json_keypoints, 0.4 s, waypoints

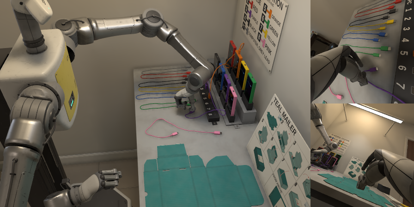R 280 -238 94, 84 31 -45, 47 -1 88, 9, tips 17 33 122, 18 68 124, 7 47 81, -11 44 71. L 607 181 32, 15 -18 -97, 72 -66 24, 7, tips 17 -34 123, 18 -68 124, 7 -47 80, -11 -44 71. Base. Camera 398 -912 1025, 3 76 -65, 100 -8 -4
{"right": {"points": [179.3, -274.4, 147.6, 273.3, -237.4, 81.2, 287.0, -237.8, 106.7], "thumb": [16.7, 32.6, 122.0], "index": [18.0, 68.4, 123.8], "middle": [7.2, 47.1, 80.6], "ring": [-10.7, 43.8, 71.5]}, "left": {"points": [588.5, 202.7, 148.6, 616.9, 171.8, 35.4, 597.2, 189.8, 28.9], "thumb": [16.9, -33.7, 122.5], "index": [18.3, -67.9, 123.9], "middle": [6.8, -46.8, 80.1], "ring": [-11.1, -43.7, 71.0]}, "base": [0.0, 0.0, 0.000]}

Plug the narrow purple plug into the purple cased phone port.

{"right": {"points": [179.4, -274.7, 147.4, 273.2, -237.6, 80.9, 287.1, -238.0, 106.7], "thumb": [16.9, 32.7, 122.0], "index": [17.9, 68.3, 123.8], "middle": [7.1, 47.1, 80.7], "ring": [-10.8, 44.0, 71.2]}, "left": {"points": [601.7, 175.9, 147.7, 613.0, 166.8, 27.8, 601.0, 191.4, 27.9], "thumb": [16.7, -33.0, 122.4], "index": [18.0, -68.3, 123.6], "middle": [7.0, -46.5, 79.6], "ring": [-11.1, -43.6, 70.9]}}
